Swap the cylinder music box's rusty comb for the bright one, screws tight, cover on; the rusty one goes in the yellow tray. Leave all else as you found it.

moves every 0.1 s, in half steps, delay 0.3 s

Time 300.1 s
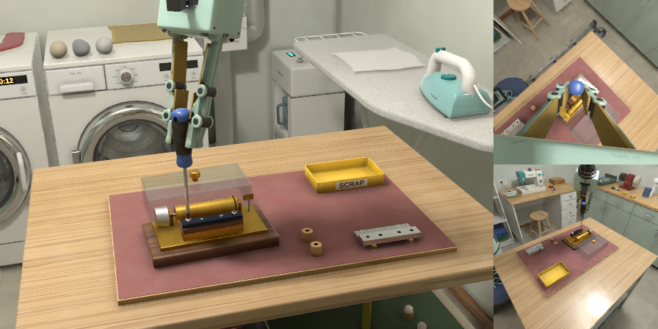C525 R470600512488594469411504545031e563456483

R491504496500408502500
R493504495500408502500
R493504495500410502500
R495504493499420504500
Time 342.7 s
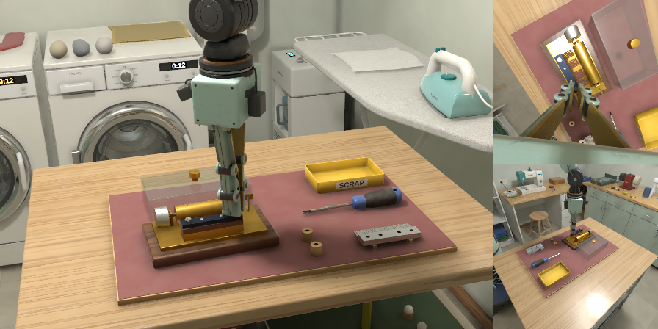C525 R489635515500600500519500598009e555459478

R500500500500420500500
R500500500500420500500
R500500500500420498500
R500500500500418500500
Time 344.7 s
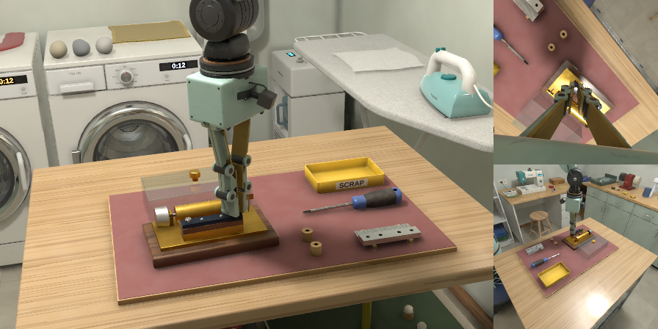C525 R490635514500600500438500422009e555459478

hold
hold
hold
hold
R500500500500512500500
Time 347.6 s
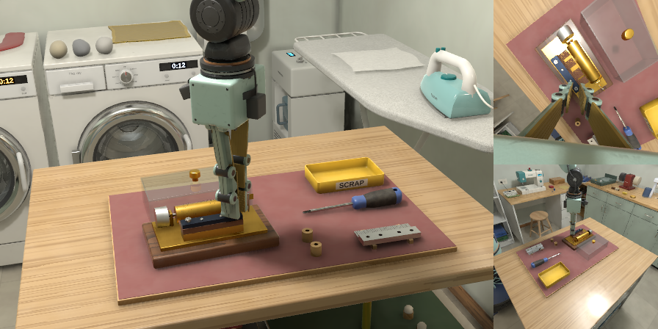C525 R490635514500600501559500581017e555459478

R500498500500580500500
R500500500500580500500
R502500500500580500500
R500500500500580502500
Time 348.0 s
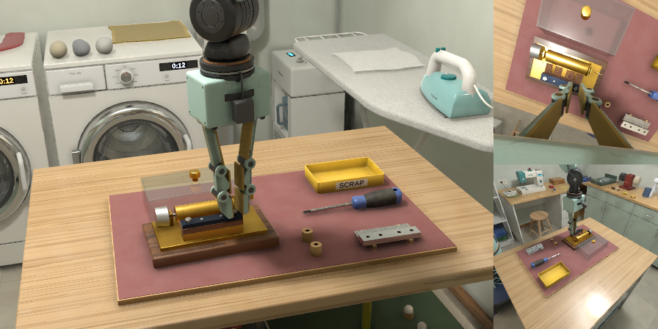C525 R489635515500600501595500532017e555459478

R500502500500578502500
R500500500500578500500
R500500500500580500500
R500502500500580500500
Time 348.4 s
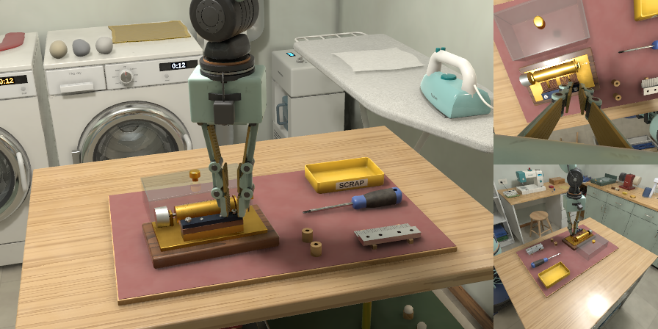C525 R490635515500600500596500473017e555459478

R500502500500580500500
R498500500500580500500
R500498500500580500500
R500500500500580500500
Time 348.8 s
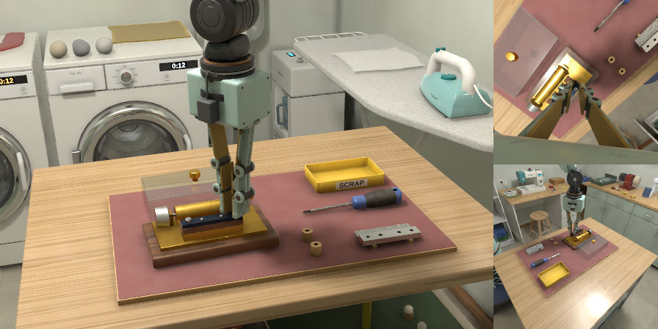C525 R490635515500600500564500423017e555459478

R500500500500580500500
R500500500500578500500
R500500500500572500500
R500500500500560502483
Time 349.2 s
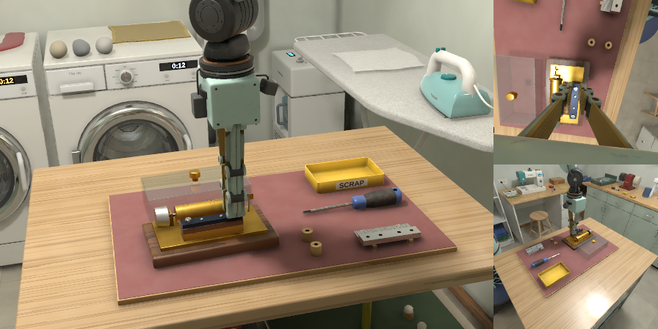C525 R489635515500600500509500400017e554459478

R500500500500536500500
hold
hold
hold
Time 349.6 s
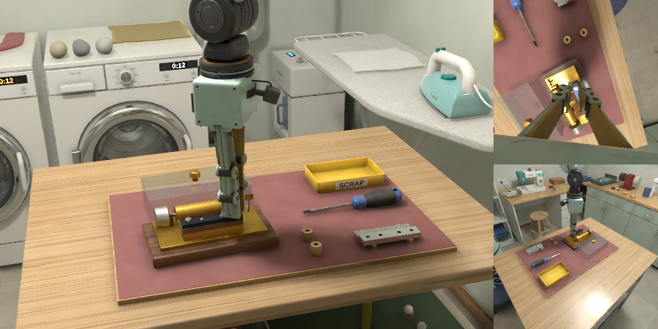C525 R489635515500600500465500406010e555459478

hold
R500502500500494500500
R500502500500466500500
R500502500500436500500
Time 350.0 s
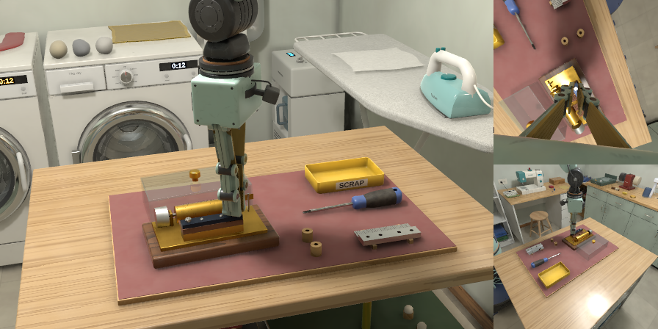C525 R489635515500600500466500406009e555459478

R500502500500420500500
R500502500500418500500
R500502500500418500500
R500502500500418500500
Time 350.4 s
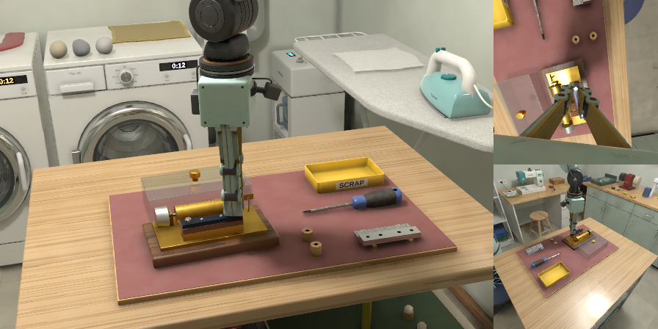C525 R489635515500600500505500400009e555459478

R500502500500418500500
R500502500500420500500
R500502500500420500500
R500502500500418500500
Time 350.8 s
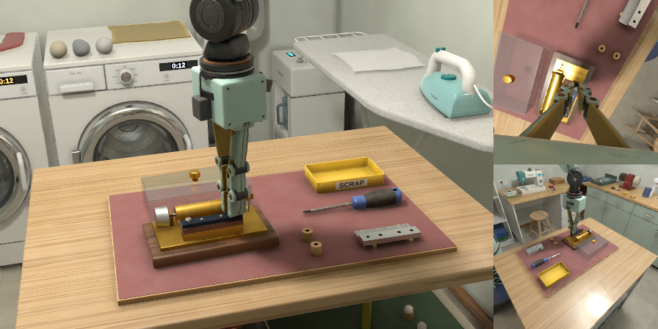C525 R489635515500600500567500426009e555459478

R500502500500418500500
R500502500500420500500
R500502500500420498500
R500502500500418498500
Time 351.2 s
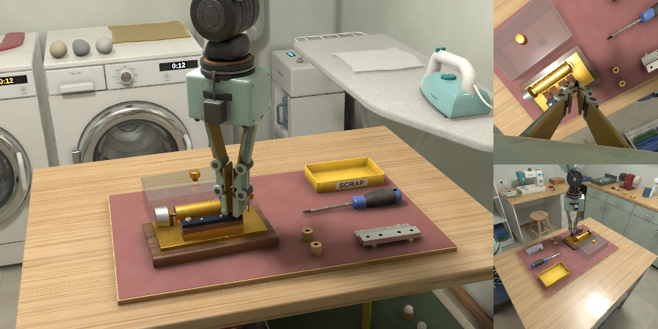C525 R489635515500600500598501478009e555459478

R500502500500418500500
R500502500500420500500
R500502500500420500500
R500502500500420498500
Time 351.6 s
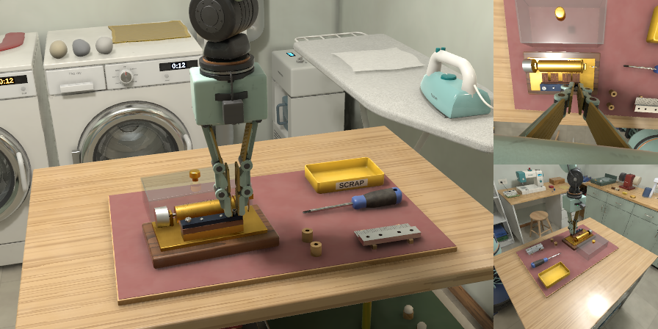C525 R489635515500600500595500531009e555459478

R500502500500420500500
R500502500500420500500
R500502500500420500500
R500502500502418498500
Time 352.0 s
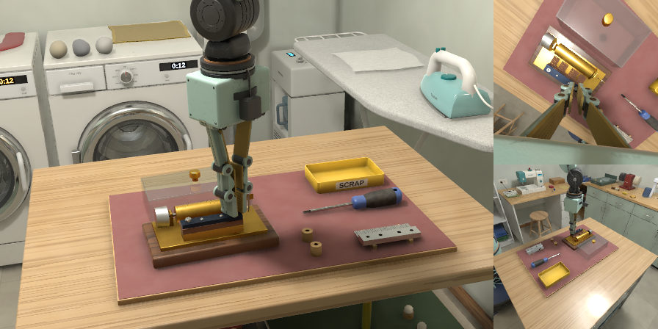C525 R489635515500600500561500579009e555459478

R500502500502418498500
R500502500500420500500
R500502500500420500500
R500502500500420500500
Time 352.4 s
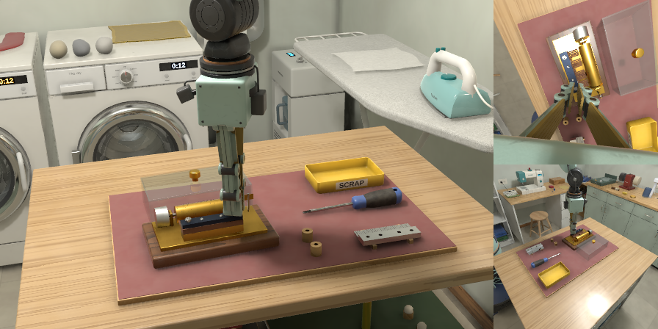C525 R489635515500600501504499600009e555459478

R500502500500420498500
R500502500500420500500
R500502500500418500500
R500502500500418500500
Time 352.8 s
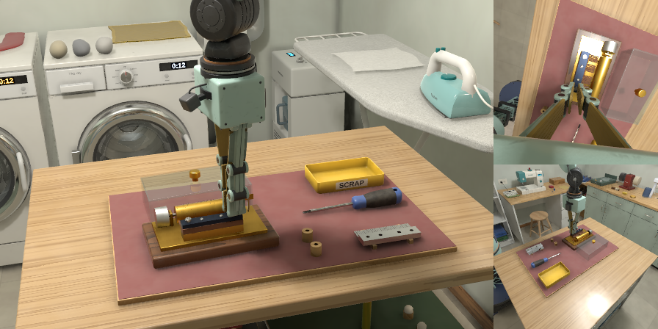C525 R489635515500600500447500585009e555459478

R500502500500420498500
R500502500500420500500
R500502500500420500500
R500502500500420500500
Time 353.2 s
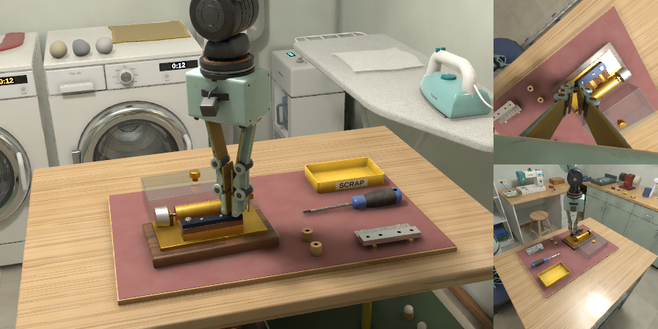C525 R489635515500600500408500538009e555459478

R500502500500420500500
R500502500500420500500
R500502500500420500500
R500502500500420500500
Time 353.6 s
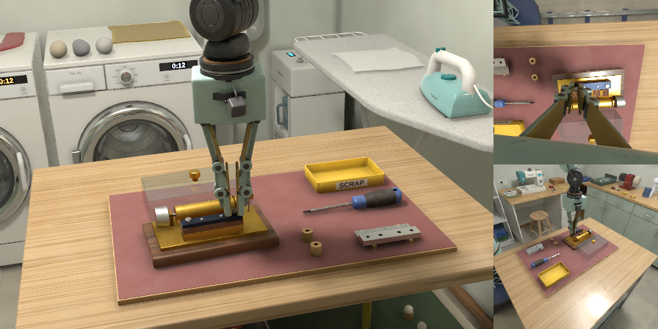C525 R489635515500600500402500479009e555459478

R500502500500422500500
R500502500500448500500
hold
R500502500500498500500
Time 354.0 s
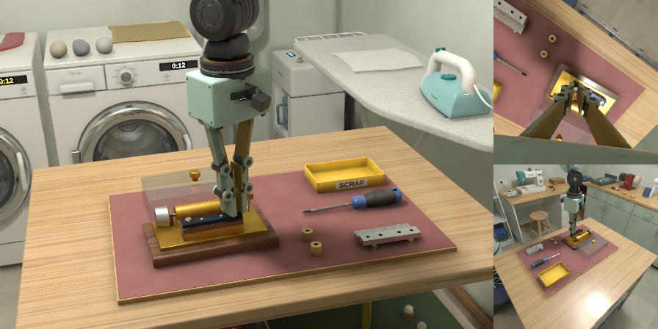C525 R489635515500600500431500427009e555459478

hold
R500502500500500500510
R500502500500502500508
hold
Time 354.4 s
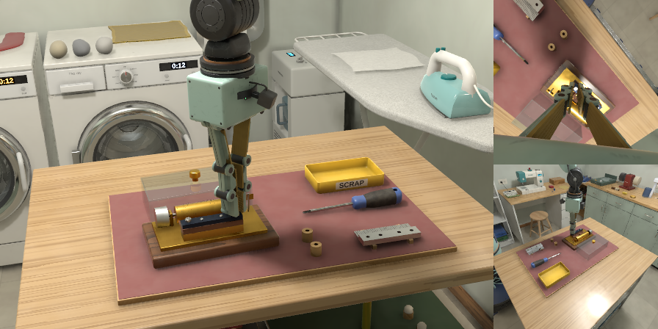C525 R489635515500600500438500422009e555459478

hold
R500500500500504500500
R500500500500524500500
R500500500500548500500
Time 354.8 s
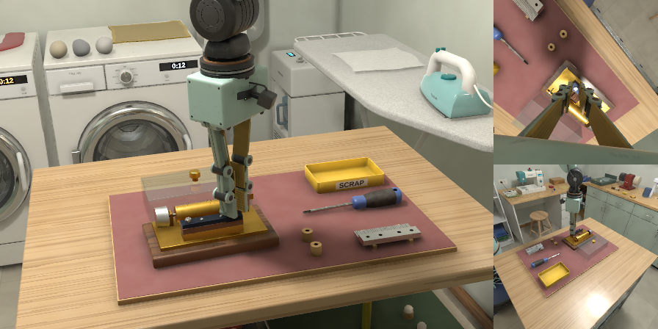C525 R489635515500600500437500422017e555459478

R500500500500566500500
R500500500500576500500
R500502500500580500500
R500502500500580500500
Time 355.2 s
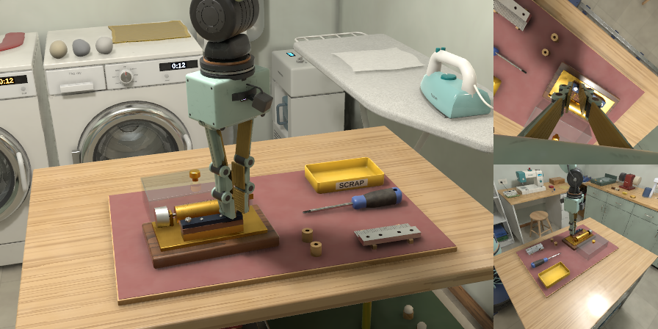C525 R490635514500600500417500445017e555459478

R500500500500580500500
R500498500500580500500
R500500500500580500500
R500500500500580500500
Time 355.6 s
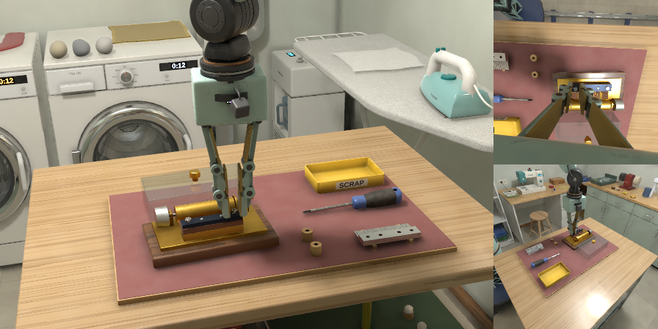C525 R490635514500600500400500502017e555459478

R500500500500580500500
R500502502500580500500
R500502500500580500500
R500500500500580500500
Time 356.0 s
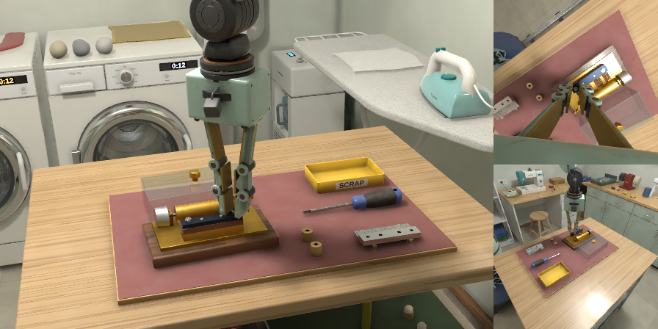C525 R489635514500600500419500559017e555459478

R500498500500580500500
R500500500500578500500
R500500500500578500500
R500500500500580500500
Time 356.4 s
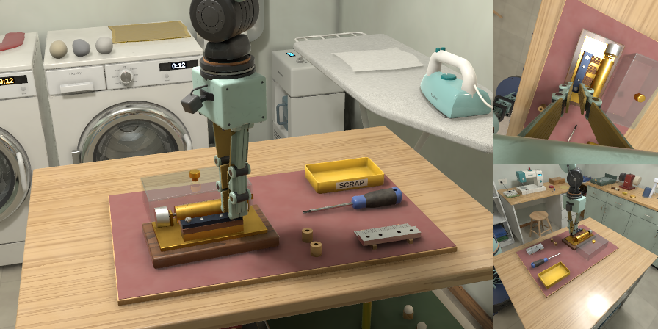C525 R489635515500600500467500594017e555459478

R500500500500580500500
R500500500500580500500
R500500500500580500500
R500500500500580500500
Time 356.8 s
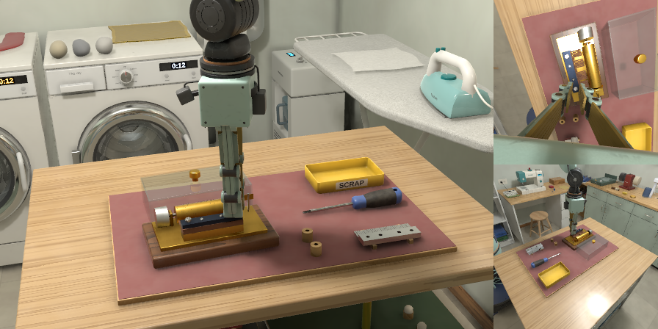C525 R490635515500600500526500597017e555459478

R498502502500580500500
R500500500500580500500
R500498500500580500500
R500500500500578500500
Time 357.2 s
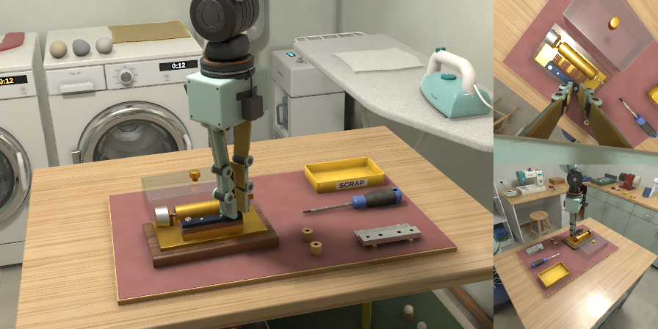C525 R489635515500600500576500565017e555459478

R500502500500578500500
R500500500500580500500
R500500500500580500500
R500500500500580500500
